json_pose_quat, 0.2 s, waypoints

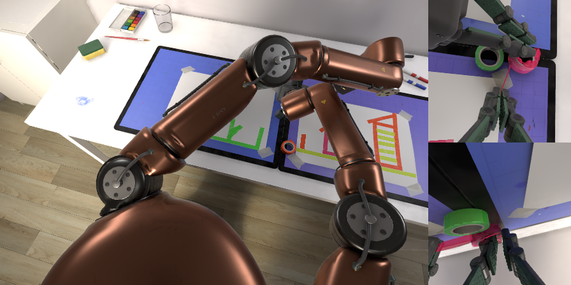R 788 393 775, 62 58 -53, -69 72 -1, 11. L 829 301 770, -8 37 -93, 82 56 15, 1. Camera 235 53 1414, 22 37 -90, 86 -51 0
{"right": {"position": [0.788, 0.393, 0.775], "rotation": [0.452, -0.327, 0.811, 0.176], "gripper": 0.011}, "left": {"position": [0.829, 0.301, 0.770], "rotation": [0.122, -0.445, -0.875, -0.147], "gripper": 0.001}}

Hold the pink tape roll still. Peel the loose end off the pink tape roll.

{"right": {"position": [0.783, 0.399, 0.772], "rotation": [0.450, -0.328, 0.811, 0.181], "gripper": 0.000}, "left": {"position": [0.839, 0.284, 0.771], "rotation": [0.117, -0.446, -0.875, -0.146], "gripper": 0.000}}
